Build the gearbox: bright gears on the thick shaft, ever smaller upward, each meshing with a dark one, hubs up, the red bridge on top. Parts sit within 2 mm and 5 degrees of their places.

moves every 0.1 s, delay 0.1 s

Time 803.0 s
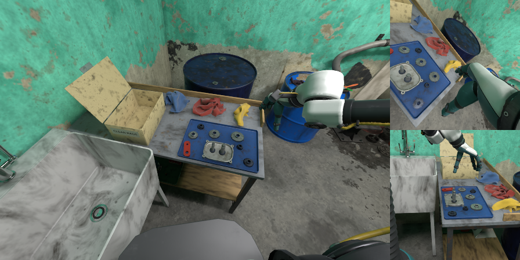C548 R570606357500600500487500599096t515488623i521606624m504606625r487607622l472604602e615525267 E492548

B483505570
B484505564
B486504555
B489503545
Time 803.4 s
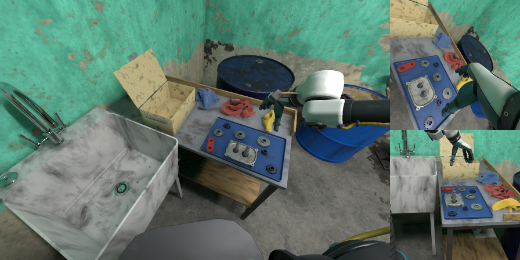C548 R570606357500600500487500599096t515488623i521606624m504606625r487607622l472604602e615525268 E492548

B492503533
B495502522
B498501510
hold
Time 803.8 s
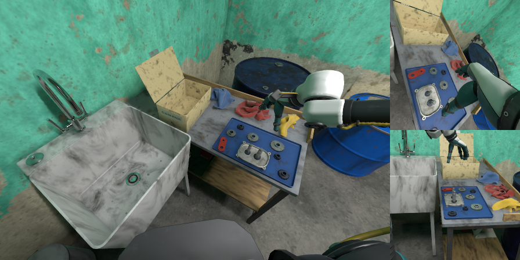C548 R570606357500600500487500599096t515488623i521606624m504606625r487607622l472604602e614525270 E492548

R499499500
hold
hold
hold
R498503499e502507499
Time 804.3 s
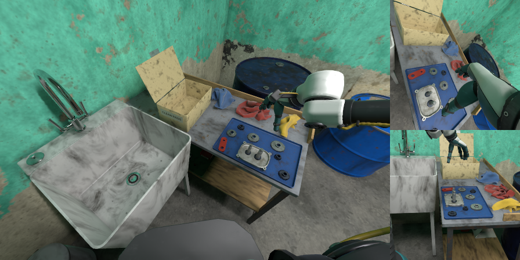C548 R570606357500600500487500599096t515488623i521606624m504606625r487607622l472604602e614525270 E492548

R499509500e502514499
R499514500e503520499
R499509500e503518498
hold
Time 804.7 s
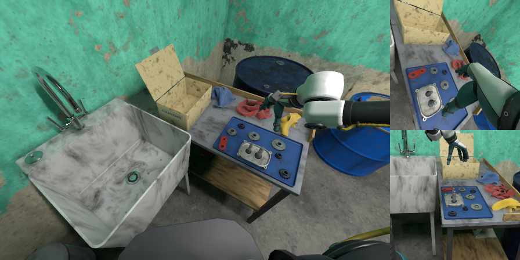C549 R570607357500600500487500599096t515488623i521606624m504606625r487607622l472604602e615526269 E492548

hold
hold
hold
hold
